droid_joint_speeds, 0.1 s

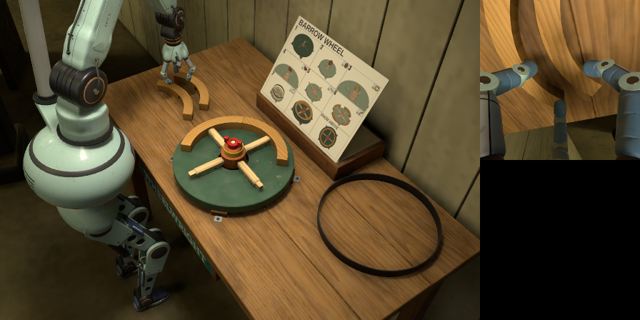R joints -25 26 121 -7 26 -101, 366 181 92, 2 1 -100, -67 75 0, 62, tips 0 -39 147, 34 19 147, -34 20 146. Torso joints 292. Base. Camera -242 -1194 1207, 37 58 -73, 84 -54 0

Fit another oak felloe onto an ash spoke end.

[0.00, 0.02, -0.02, 0.00, 0.01, 0.00, 0.56, 0.000, 0.000, 0.000, 0.000, 0.000, 0.000, 0.000, 0.000, 0.000, 0.000, 0.000, 0.000, 0.00]
